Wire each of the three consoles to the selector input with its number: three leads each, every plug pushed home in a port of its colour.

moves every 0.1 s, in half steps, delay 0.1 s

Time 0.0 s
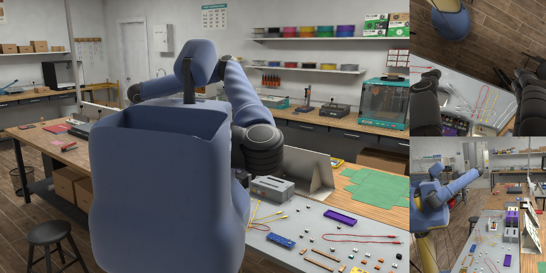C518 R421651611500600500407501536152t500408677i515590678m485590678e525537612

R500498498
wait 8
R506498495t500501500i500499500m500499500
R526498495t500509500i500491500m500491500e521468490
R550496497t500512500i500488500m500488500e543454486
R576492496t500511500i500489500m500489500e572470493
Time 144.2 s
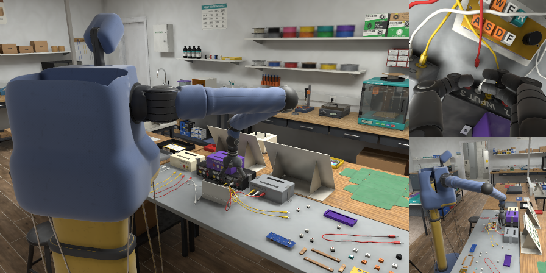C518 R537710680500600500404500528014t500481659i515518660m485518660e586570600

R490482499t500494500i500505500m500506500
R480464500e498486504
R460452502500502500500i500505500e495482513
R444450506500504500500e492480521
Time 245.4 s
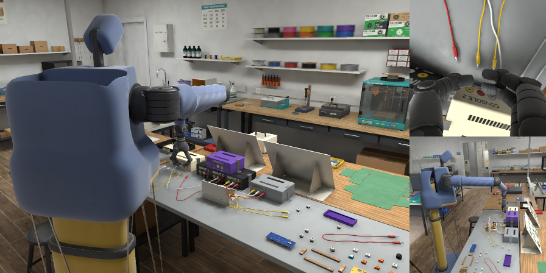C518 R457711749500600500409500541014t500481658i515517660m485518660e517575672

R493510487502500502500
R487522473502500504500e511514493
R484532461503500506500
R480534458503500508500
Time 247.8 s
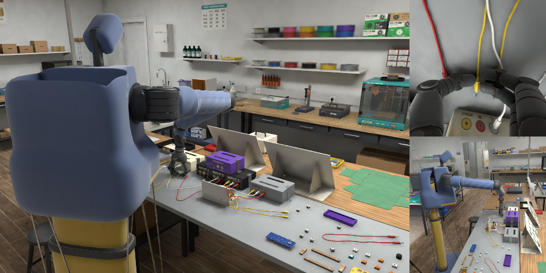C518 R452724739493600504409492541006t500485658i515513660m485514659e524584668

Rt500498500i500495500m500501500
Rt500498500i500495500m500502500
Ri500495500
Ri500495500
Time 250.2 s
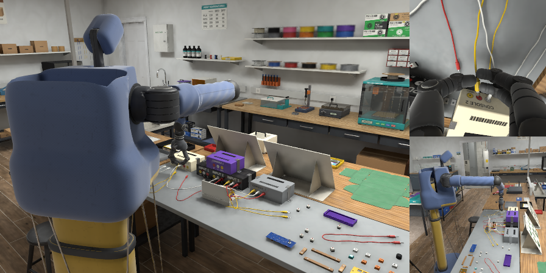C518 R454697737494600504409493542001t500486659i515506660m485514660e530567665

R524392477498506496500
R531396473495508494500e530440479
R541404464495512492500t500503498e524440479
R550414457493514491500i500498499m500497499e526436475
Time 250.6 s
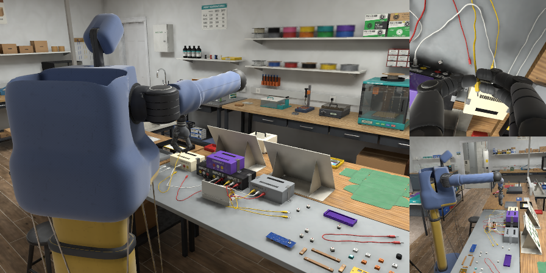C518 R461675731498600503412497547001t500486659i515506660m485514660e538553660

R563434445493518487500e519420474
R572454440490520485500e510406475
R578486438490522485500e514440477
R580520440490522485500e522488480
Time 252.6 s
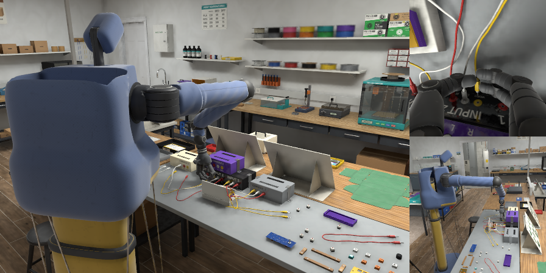C518 R500718706517598487432521571001t500486659i515506660m485514660e546568654

hold
R505496506502502498500
R509496513
R509498513
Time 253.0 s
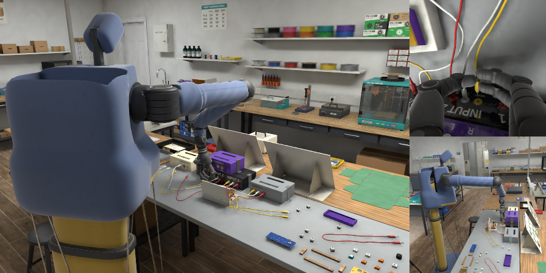C518 R502717708517598488433521571001t500486659i515506660m485514660e546568654

R507498509
R505496506
R504496504502500500500
R504496504
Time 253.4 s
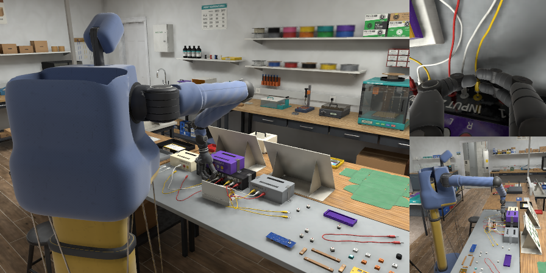C518 R503718710517598488433520571001t500486659i515506660m485514660e546569654

R502496504
hold
hold
R500498500
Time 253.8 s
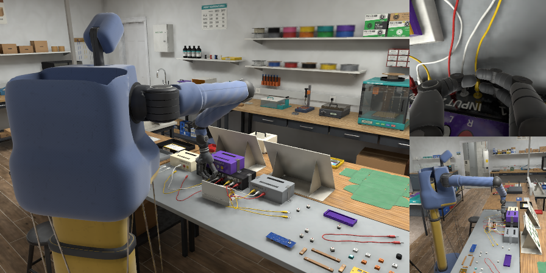C518 R504717710517598489433520571001t500486659i515506660m485514660e546569654

R500496502t500505497i500497498m500496498
R502496502t500509495i500493496m500492496
R502496504t500514492i500490494m500489494
R505498506t500516489i500487492m500486492
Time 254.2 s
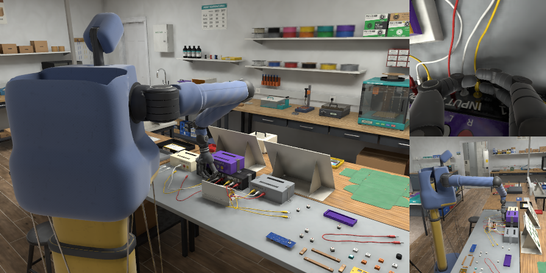C518 R504717711517598489433520571000t500487659i515504660m485514660e546569654

R509496509t500517489i500487492m500485492
R509496509
R509496511
R509496509i500487492m500484492
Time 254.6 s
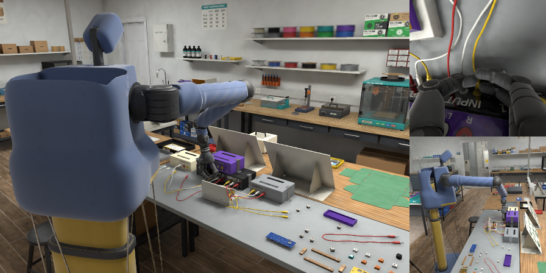C518 R505718712517598489433520571000t500488659i515504659m485513660e545569654

hold
R502496502
R500496498
R498496496t500518488m500484491
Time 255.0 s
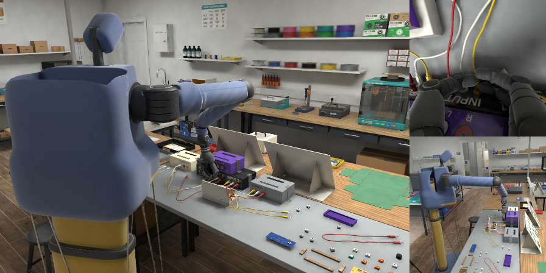C518 R506718713518598489433520571000t500488659i515504660m485513661e545569654

hold
R496496496
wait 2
Rt500515489i500489493m500486492
Rt500507494i500499496m500493495
Rt500497499i500510500m500501499
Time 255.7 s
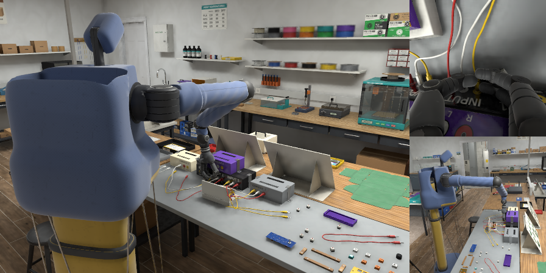C518 R506718713517598489433520571000t500488659i515504660m485513661e546569654

Rt500493500i500513500m500504499
Rt500492501i500513501m500505500
Rt500494500i500507501
Rt500498499m500502500
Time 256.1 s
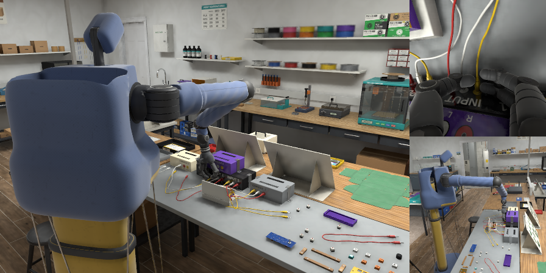C518 R505717712517598489433520571013t500481659i515517660m485517660e546569654

Rt500500499
R496490496t500501500
R489474493
R478462480505500508500e526480479
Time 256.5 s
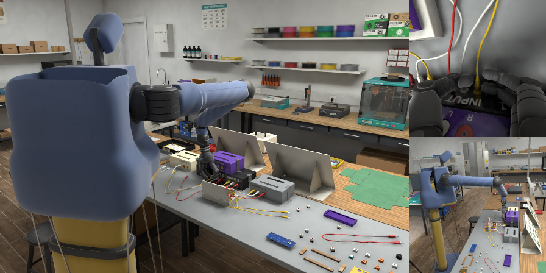C518 R504715712517598489433520571015t500480659i515518660m485518660e546567654

R468456461512502517500
R467458451514502523500
R471464455514500523500
R477478470510500515500
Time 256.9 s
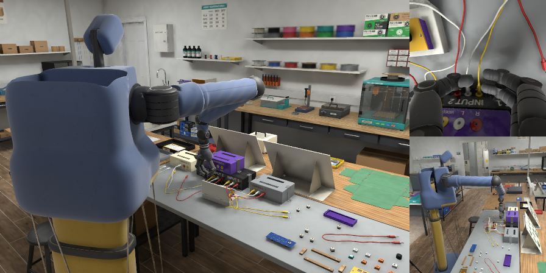C518 R498707703503600498432503573015t500481659i515518660m485518660e561564640

R487490489505500508500
hold
hold
hold
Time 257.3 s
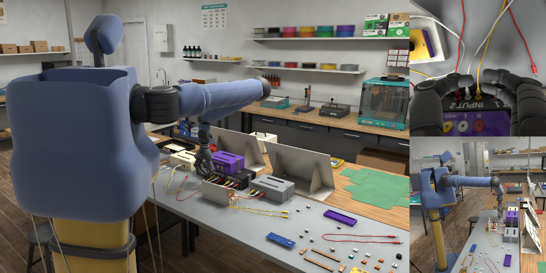C518 R496706702500600500432500573015t500481659i515518660m485518660e563564638

hold
hold
R500496496
R498496496
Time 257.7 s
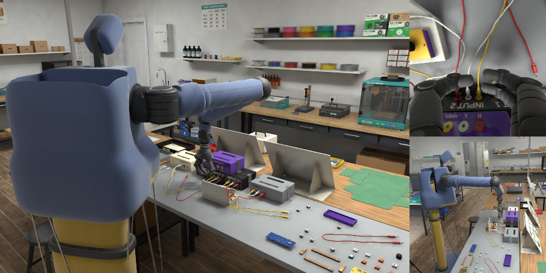C518 R497706702500600501432500573015t500481659i515518660m485518660e563564637

hold
hold
hold
R474492503500492500500e486492518
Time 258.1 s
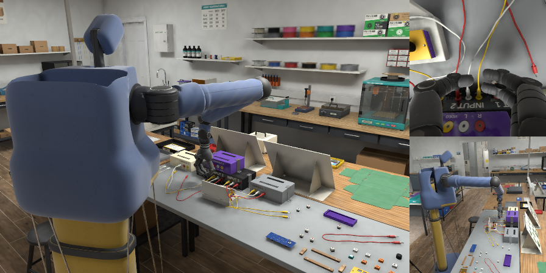C518 R497706702500600500432500573015t500481659i515518660m485518660e563564637

R447488509500482500500
R413496517500468498500
R391512519500454498500e429510572
R382520522500448500500e419514576
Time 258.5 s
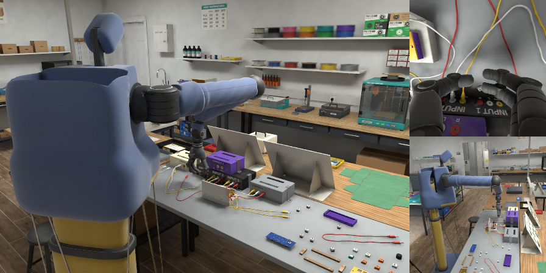C518 R480707705500600500416500555015t500481659i515518660m485518660e552563649

R388524521500452500500
R411524515500464500500e435520555
R437522508500478500500
R466512503502488502500
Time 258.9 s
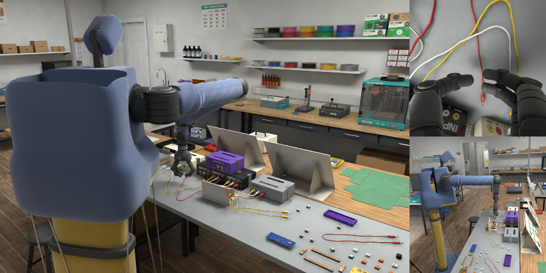C518 R460713709501600499404501529015t500481659i515518660m485518660e537567661

hold
hold
hold
hold
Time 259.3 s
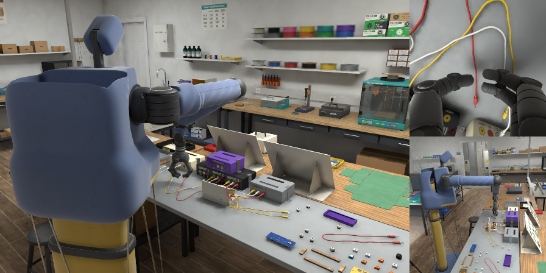C518 R459713709500600500404500527015t500481659i515518660m485518660e536567662

hold
R496498500
R496498502
hold
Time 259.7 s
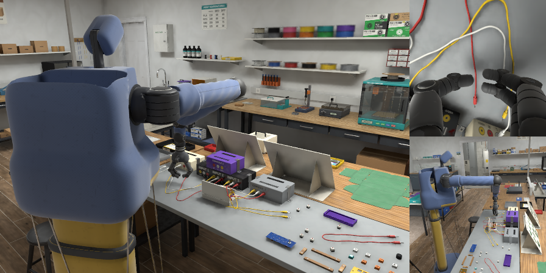C518 R459713710500600500404500528015t500481659i515518660m485518660e536567662

hold
hold
R506506519e489504507
R513514545
R516520561
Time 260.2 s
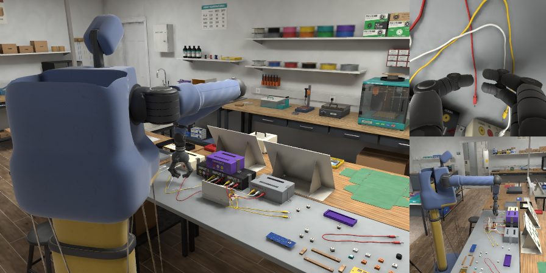C518 R460714713500600500404500528015t500481659i515518660m485518660e534567663

R518528562
R518526560
R513528549e473520515
R507528527
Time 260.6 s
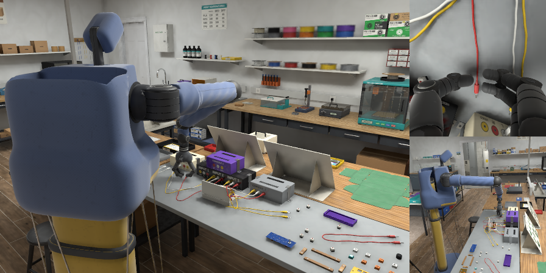C518 R464721727499600500404500528015t500481659i515518660m485518660e529572666

R501522508502498498500
R500512498
hold
hold
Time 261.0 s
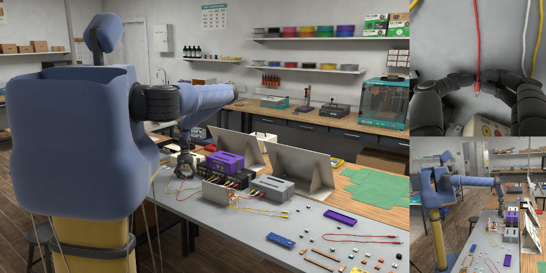C518 R465725729500600500404500527014t500481658i515518660m485518660e527574667

hold
R498500498t500503501i500496501m500496501
Rt500504500
Rt500504500i500495500m500495500
Rt500504500i500495500m500495500
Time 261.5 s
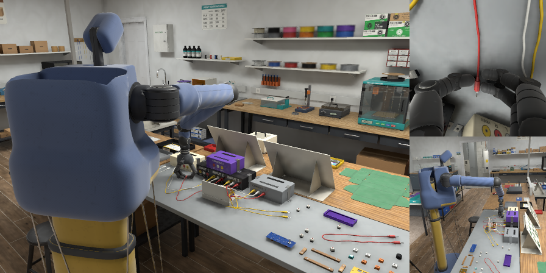C518 R465725729500600500404500527009t500484658i515515660m485515660e527574667

Rt500499500i500495500m500499500
Ri500495500
Ri500495500m500501500
Ri500495500
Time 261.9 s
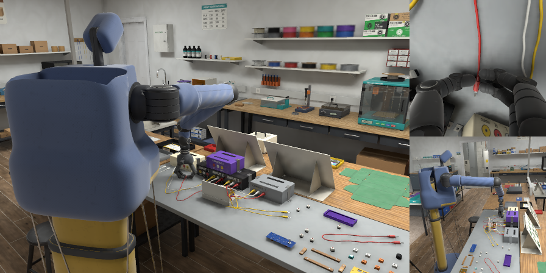C518 R465725729500600501404500527006t500484658i515510660m485514660e527574667

Ri500495500
Ri500495500
Ri500495500
Rt500503499i500499499m500498499
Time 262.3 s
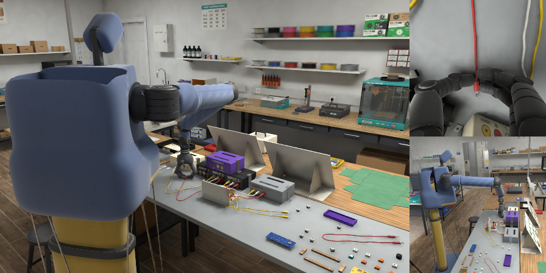C518 R465725729500600500404500527005t500483658i515506660m485514660e527574667

R500500496t500504499i500499499m500497499
R500494496
R498488496
R498482496
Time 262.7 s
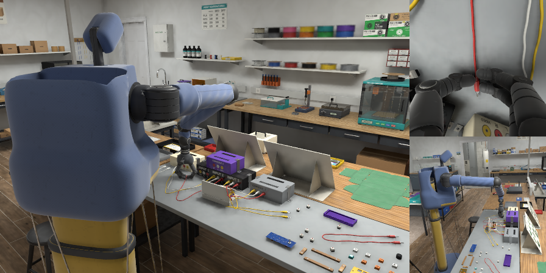C518 R465724729500600500404500527004t500484658i515506660m485514660e527574667

R498478496
R498476498
R498478498
hold
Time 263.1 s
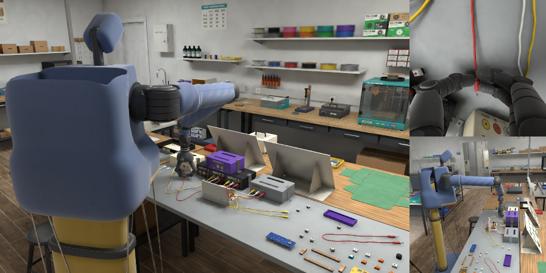C518 R465720729500600501404500527004t500484659i515507660m485514660e529571666

hold
R498498498
hold
hold
hold
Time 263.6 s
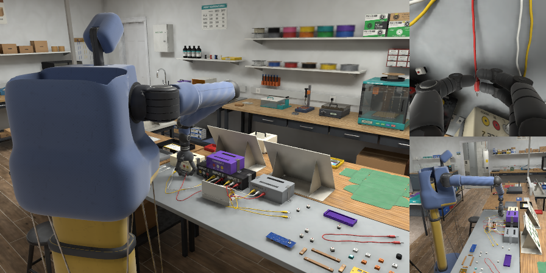C518 R465719729500600500404500527004t500484659i515507660m485514660e529571666

hold
hold
hold
hold
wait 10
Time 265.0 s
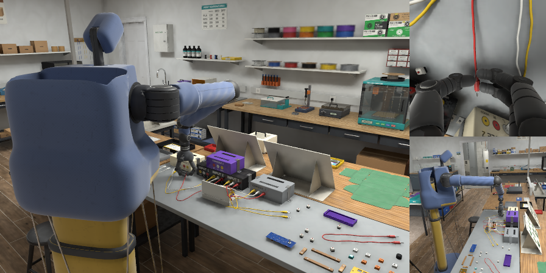C518 R465719729500600500404500527003t500484659i515507660m485514660e529571666

hold
hold
hold
hold
